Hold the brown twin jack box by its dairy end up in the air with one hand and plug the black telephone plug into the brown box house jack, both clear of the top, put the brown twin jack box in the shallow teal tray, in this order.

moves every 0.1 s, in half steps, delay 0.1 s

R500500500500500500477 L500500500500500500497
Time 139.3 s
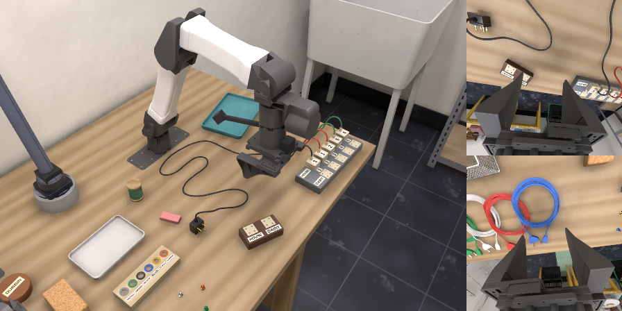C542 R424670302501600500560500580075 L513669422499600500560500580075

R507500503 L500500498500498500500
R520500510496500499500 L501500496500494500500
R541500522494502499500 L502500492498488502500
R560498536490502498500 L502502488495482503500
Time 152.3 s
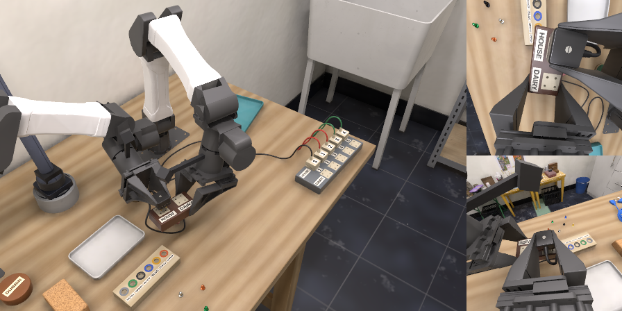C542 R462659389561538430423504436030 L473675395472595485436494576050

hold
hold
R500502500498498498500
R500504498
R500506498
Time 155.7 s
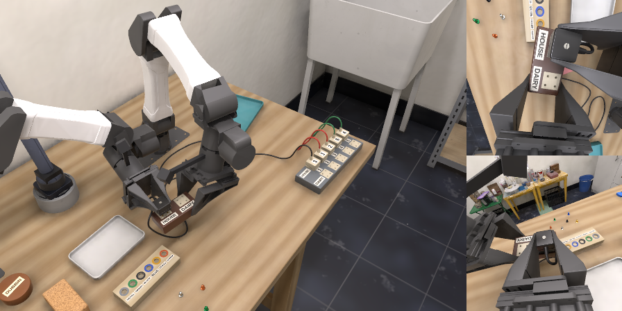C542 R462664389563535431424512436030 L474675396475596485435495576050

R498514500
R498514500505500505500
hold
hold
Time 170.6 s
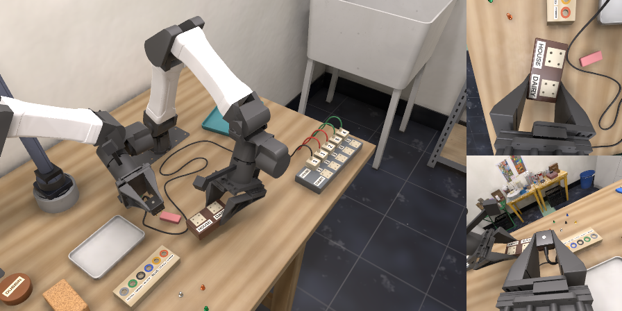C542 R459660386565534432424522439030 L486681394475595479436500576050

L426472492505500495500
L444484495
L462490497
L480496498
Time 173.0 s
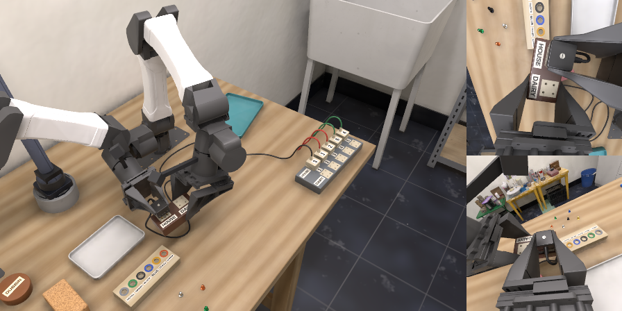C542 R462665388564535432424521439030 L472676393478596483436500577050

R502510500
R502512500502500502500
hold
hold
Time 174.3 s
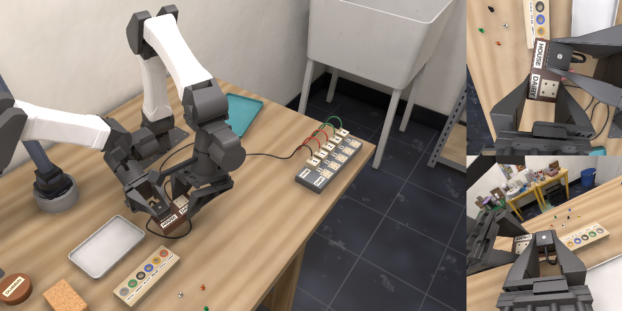C542 R462667388564535432424522439030 L472676393479596483436500577050

R498502500502502502500 L497498495498500502500
R498498498 L498500498500500502500
R500500500502500502500
hold
R500502500
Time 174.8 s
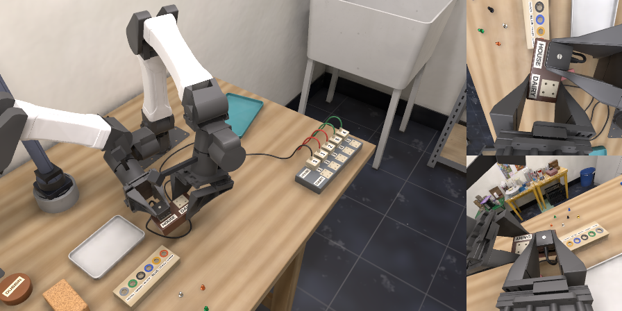C542 R462666388564535432423521439030 L472676393479596483436500577050

R500500500502500500513
L498500498
R498498502500500500500 L500500500500500500500
R490490510502498498500 L500498498498500502500
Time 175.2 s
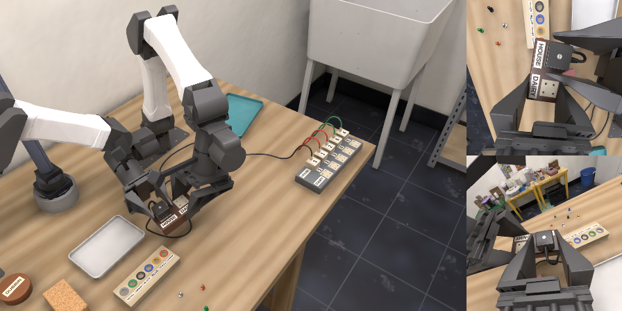C542 R462666388564535432423521439043 L472676393479596483436499577050

R482480519507498497505 L500496498497500504500
R470478531516494489500 L499494496495502507500
R462482537526490483508 L499492496492504509500
R463494534533486478500 L499490496492504509500
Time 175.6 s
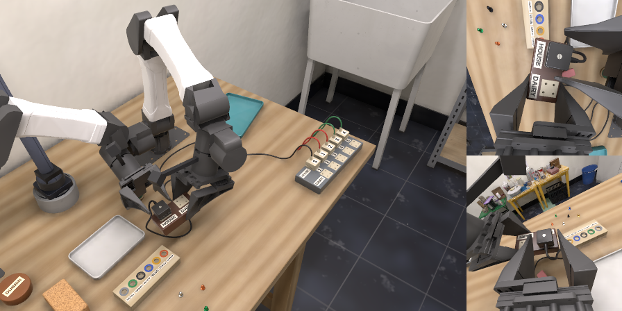C542 R459664391566536434425526439048 L473676393478596483437499577050

R469506524535484478508 L499488496492504511500
R475512515535484478500 L499488496492504511500
R480512508533486478508 L499488496489504512500
R485512501533488478500 L499488496489504512500
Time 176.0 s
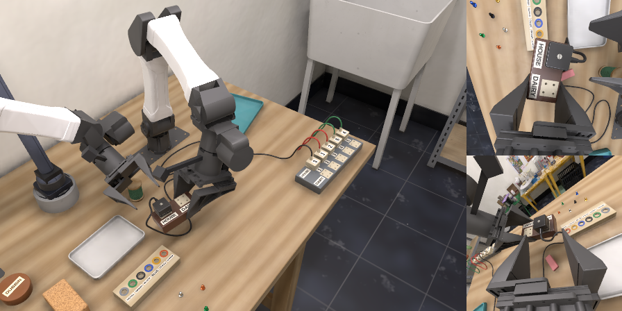C542 R452664396578538451438551441071 L473674393472594479439499579050

R489510494535488478504 L499488496489504512500
R492506490535486478500 L499488496489504512500
R494502489535486478500 L498488498489504512500
R497498483533486478500 L499488496489504512500
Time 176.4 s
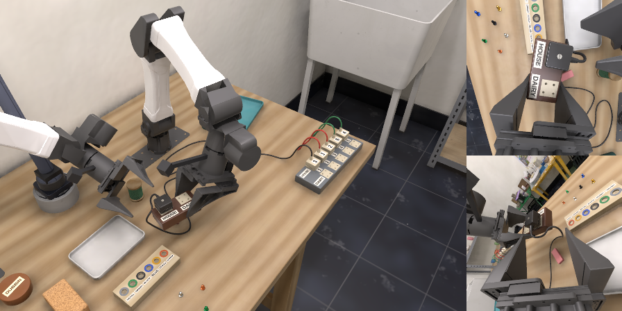C542 R450665395587535465451572450075 L473673393465590475441499581050

R500494480535486476500 L499488496491504513500
R504492480535486476500 L497490495491504513500
R507490483533488478500 L496490497492504511500
R509490487526490483500 L498490498492502509500
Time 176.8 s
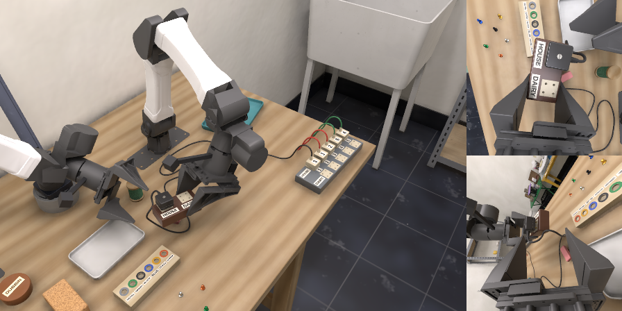C542 R450664392593528478465586462075 L473672393459587473443499582050

R507490493519494487500 L499490496492502509500
R505494497511496494500
hold
hold
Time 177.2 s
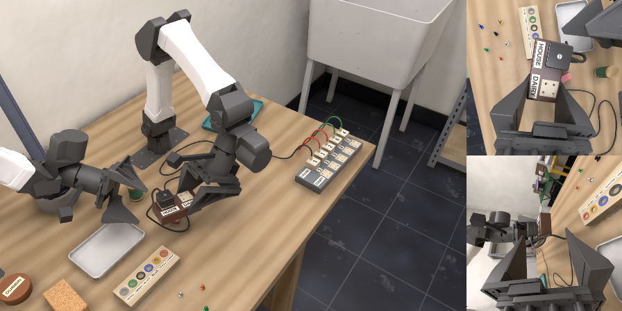C542 R451662390597522486475593473075 L473671392456585471444499583050

R503500496505498497500
R507500493509498494500
R516500489518496489500
R525500489523492484500
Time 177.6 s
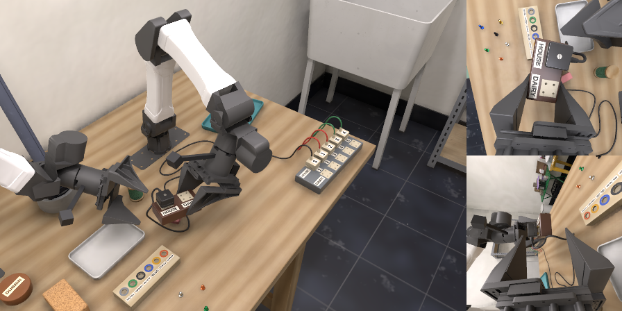C542 R452662389597520487477594475075 L473671392456585471444499583050

R534500490528490483500
R542500496528492483500
R547500507523494486500
R550502518518494489500
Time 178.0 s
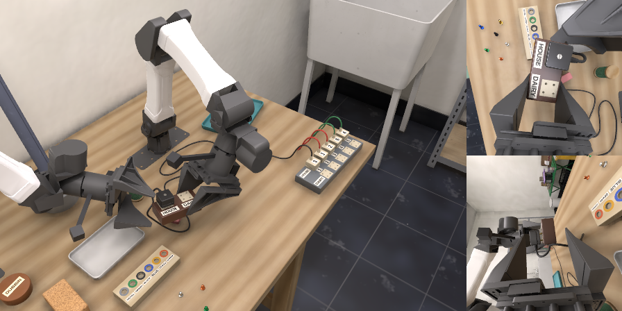C542 R458661387599511494488599490075 L473671392456585471444499583050

R543502521514496492500
R531502516509496494460
R520502510505498497460
R513500507502500498460
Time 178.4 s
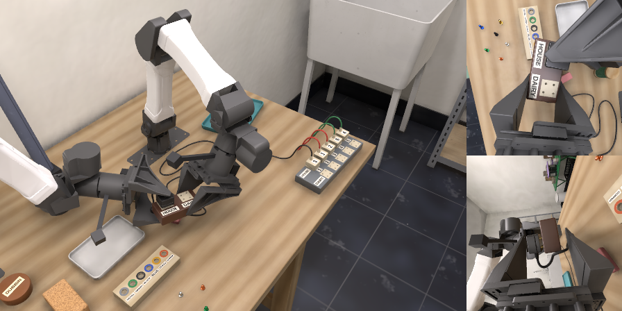C542 R465662390600506497494600498071 L473671392456585471444499583050

hold
hold
hold
hold
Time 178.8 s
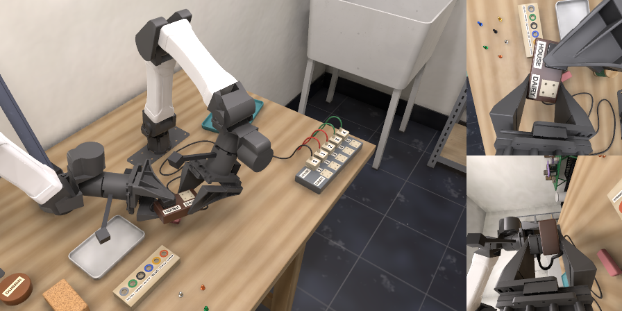C542 R467662391600506497494600496047 L474671393456585472444498583050

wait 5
R504498503507498497524
hold
R502496502
R502498500506500499500
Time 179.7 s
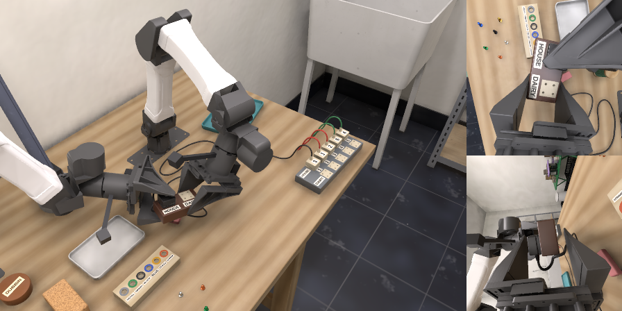C542 R467662391600505498495600497071 L473671393456585472444499583050

R500500500
R488500500
R474498497
R451496490
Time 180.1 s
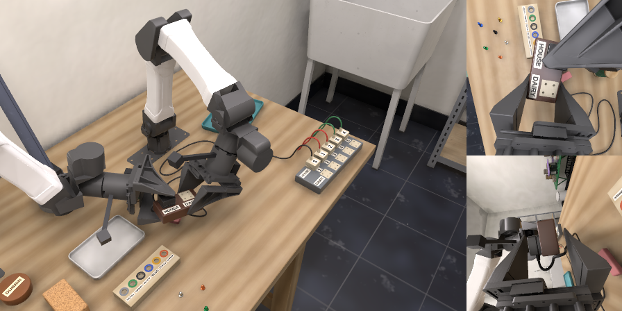C542 R466662391600505498495600499071 L473671393456585472444499583050

R431494489 L499494496
R433494489 L510492500496496501500
R449494492 L525490509494494499500
R471496494 L550488524493488497500
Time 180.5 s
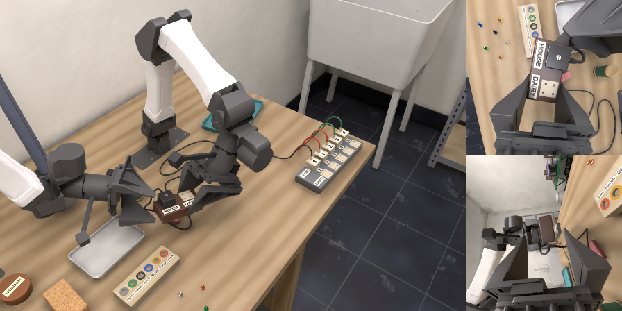C542 R455661389600506498494600499071 L475671393456585471443499582050

L574486541493482495500
R496498499 L589484558493476493500
L591486569493474493500
L591486577494474491500
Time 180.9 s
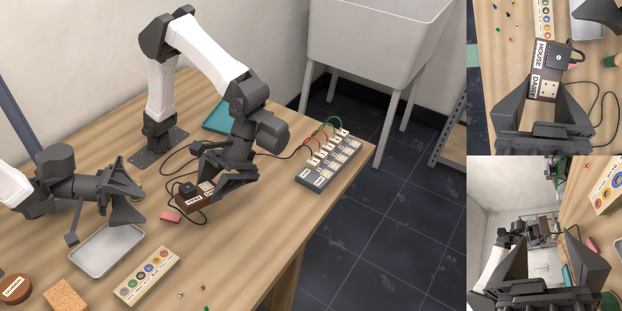C542 R452661389600506498494600499071 L486670400463586464435504576050

L586486582496476491500
L580486589496476491500
L573488594498474491500
L564488600498474491500
